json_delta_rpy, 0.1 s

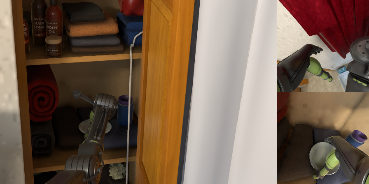R 703 -479 52, 23 27 -93, 89 -46 8, 96, tips 15 -25 116, 21 112 121, 4 111 123, -12 113 119, -28 107 100. L 71 364 283, 0 0 -100, -100 0 0, 96, tips 15 12 123, 21 -106 124, 4 -106 125, -13 -107 122, -28 -104 102. Camera -782 -198 923, 86 -27 -43, -27 -96 4

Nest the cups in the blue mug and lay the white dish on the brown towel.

{"right": {"thumb": {"thumb_x": 1.1, "thumb_y": 7.8, "thumb_z": 3.8}, "index": {"index_x": 0.0, "index_y": 3.2, "index_z": -2.8}, "middle": {"middle_x": 0.0, "middle_y": 3.6, "middle_z": -2.2}, "ring": {"ring_x": -0.7, "ring_y": -2.4, "ring_z": 1.6}, "little": {"little_x": 0.3, "little_y": -1.8, "little_z": 1.0}}, "left": {"position": {"x": -0.3, "y": 0.3, "z": -0.1}}}
